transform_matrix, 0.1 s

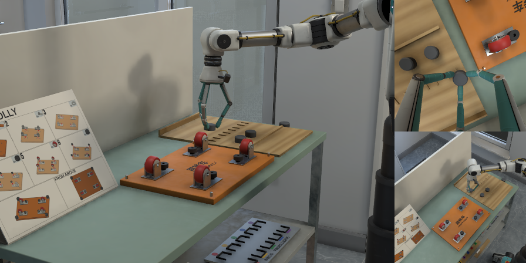R 604 -370 68, 2 8 -100, 94 33 4, 34, tips 0 -23 199, 21 12 199, -20 12 199. Base. Camera 143 1662 636, 23 -93 -27, -97 -24 0
matrix: -0.334 0.942 0.017 0.604 0.940 0.332 0.079 -0.370 0.069 0.043 -0.997 0.068; gripper: 0.034; thumb: 0.000 -0.023 0.199; index: 0.021 0.012 0.199; middle: -0.020 0.012 0.199
base: 0.000 0.000 0.000

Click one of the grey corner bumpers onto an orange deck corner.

matrix: -0.334 0.943 0.006 0.635 0.942 0.334 0.014 -0.310 0.012 0.010 -1.000 0.072; gripper: 0.020; thumb: 0.000 -0.010 0.195; index: 0.004 0.002 0.193; middle: -0.003 0.002 0.193
